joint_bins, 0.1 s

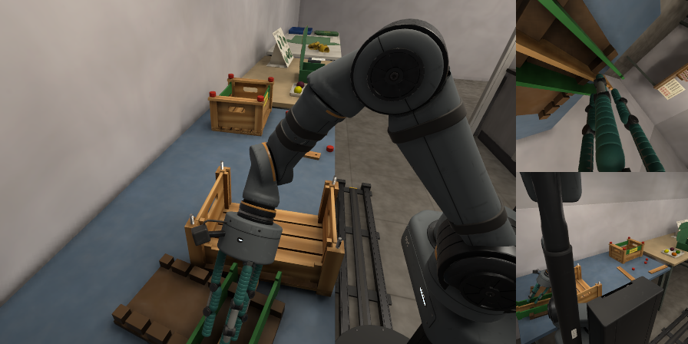R joints -60 75 31 118 39 59 26, 488 235 878, 11 62 -78, -99 17 -1, 40. Torso joints 683. Base. Camera 394 441 1361, 17 -81 -56, -97 -23 3

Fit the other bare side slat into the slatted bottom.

126 129 135 127 136 123 122 79 128 128 128 128
